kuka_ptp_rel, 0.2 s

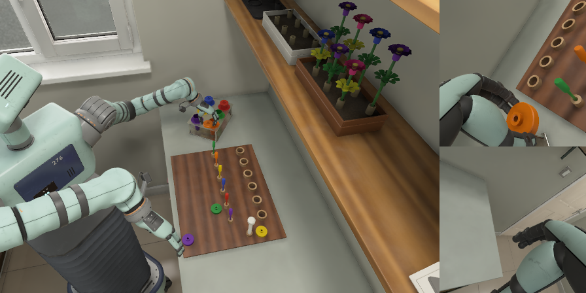R joints 126 34 -99 95 -115 79 -114, 481 38 364, 0 0 -100, 100 0 0, 81, tips 13 -10 103, 18 89 104, 3 90 105. L joints -29 39 58 111 87 -96 25, 191 636 159, 0 -1 -100, -89 -46 0, 38, tips 13 -14 105, 18 -65 105, 3 -64 106. Torso joints 339. Base. Camera 782 -175 1096, -37 57 -74, 83 55 1

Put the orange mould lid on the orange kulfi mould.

L: PTP_REL {A1 0.54, A2 2.68, A3 2.04, A4 -6.17, A5 -2.92, A6 1.00, A7 2.68}
L: GRIP(24.0)
